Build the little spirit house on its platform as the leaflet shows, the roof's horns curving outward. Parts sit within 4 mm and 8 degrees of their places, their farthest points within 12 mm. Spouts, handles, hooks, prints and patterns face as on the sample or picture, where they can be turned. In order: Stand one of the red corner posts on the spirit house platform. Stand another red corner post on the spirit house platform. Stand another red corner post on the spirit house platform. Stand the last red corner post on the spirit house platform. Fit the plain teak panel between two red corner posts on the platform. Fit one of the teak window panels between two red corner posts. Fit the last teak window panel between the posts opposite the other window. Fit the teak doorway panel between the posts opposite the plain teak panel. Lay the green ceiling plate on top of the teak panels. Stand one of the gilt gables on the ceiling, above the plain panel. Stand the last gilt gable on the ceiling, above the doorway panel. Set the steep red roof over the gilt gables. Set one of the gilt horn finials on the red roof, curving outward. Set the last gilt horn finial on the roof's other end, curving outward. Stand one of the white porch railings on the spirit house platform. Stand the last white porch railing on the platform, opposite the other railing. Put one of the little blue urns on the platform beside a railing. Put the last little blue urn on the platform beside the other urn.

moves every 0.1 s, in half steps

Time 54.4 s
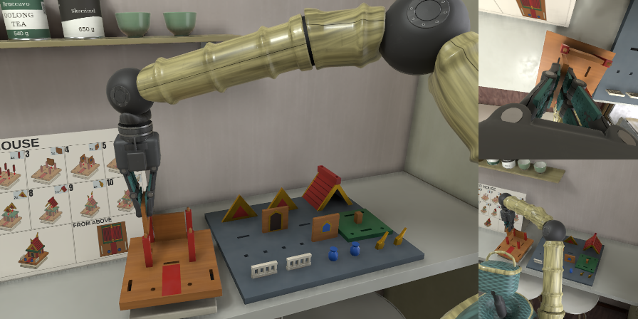C521 R448586413499600500598501518007e563504385

R500524500
R500540500
R500550500e494516513
R499548497e493516515
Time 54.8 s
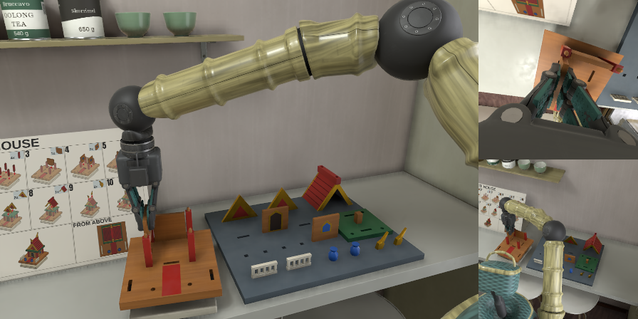C521 R448594413499600500598501518007e562507386

R501540498
R501526498
R501518498
R500514500
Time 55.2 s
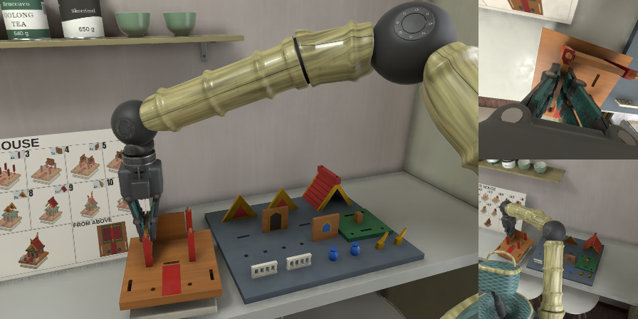C521 R448601413499600500598501518007e561508388

R500514500
R500514500
R500512500
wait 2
R500506500
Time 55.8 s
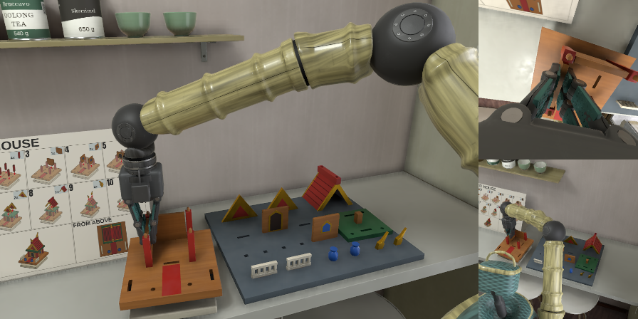C521 R448602413499600500598501518007e560509388

R500502500
R500500500
R500498500500500500517
hold
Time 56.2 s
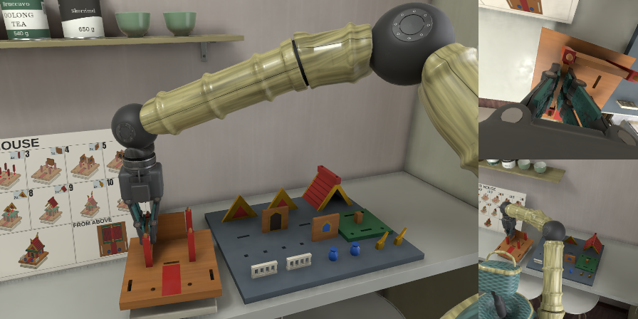C521 R448602413499600500598501518007e560509388

hold
R500500500
R500498500
R500486500
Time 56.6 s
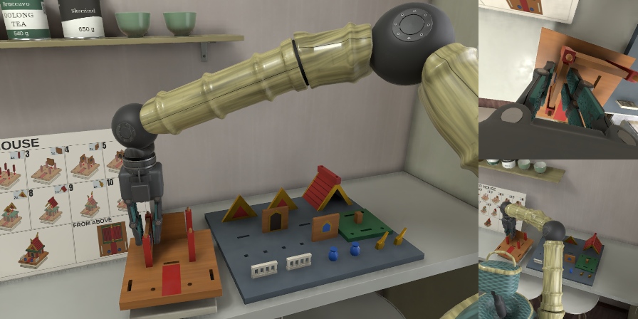C521 R448602413499600500598501518024e560509388

R502466501e508492497
R508440501e518484495
R520424505500504500500e527472488
R551442514500516500500e548464491
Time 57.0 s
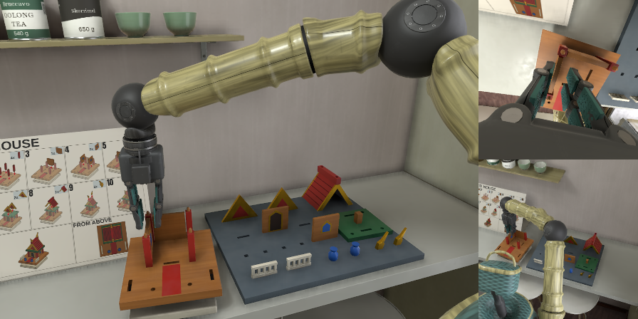C521 R450591414499600500599501517024e564505386

R580472523500528500500e567460498
R592496529500534500500e572462497
R591506528498536499500e566468495
R586510524498536499500e562472493
